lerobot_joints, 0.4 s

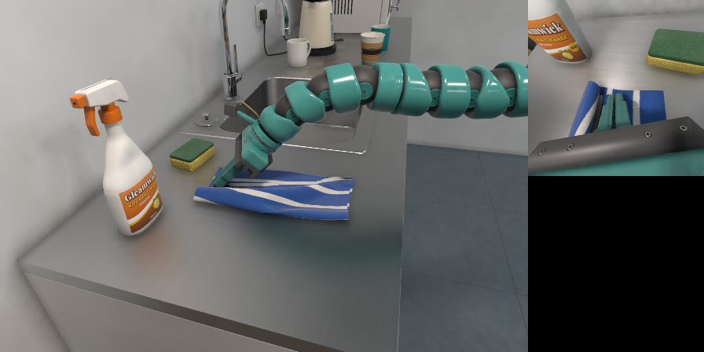R joints -2 28 -9 4 1 -17 -4, 944 61 928, 67 27 -69, 37 -93 -1, 2. Torso joints 615. Camera 629 625 1350, 30 -78 -55, -94 -33 -5
{"j1.pos": -1.8, "j2.pos": 27.5, "j3.pos": -8.6, "j4.pos": 3.8, "j5.pos": 1.0, "j6.pos": -17.4, "j7.pos": -4.0, "grip.pos": 2, "t1.pos": 614.7}

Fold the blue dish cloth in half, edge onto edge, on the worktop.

{"j1.pos": -0.8, "j2.pos": 27.4, "j3.pos": -8.3, "j4.pos": 4.8, "j5.pos": 2.8, "j6.pos": -18.3, "j7.pos": -3.3, "grip.pos": 4, "t1.pos": 614.7}
